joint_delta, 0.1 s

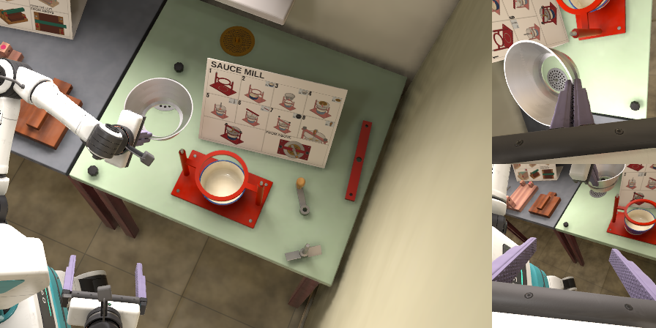R joints 88 21 -25 116 -72 101 41, 306 -4 395, 7 74 -67, 89 -35 -30, 128. L joints 132 53 -106 112 -89 104 11, 460 328 256, 31 35 -88, -59 -66 -47, 2. Torso joints 303. Base. Camera 487 -313 1651, 13 33 -94, 95 -31 2

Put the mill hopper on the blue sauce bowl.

R498501501502500500500500 L517465520414506485362498 T501 B500500500
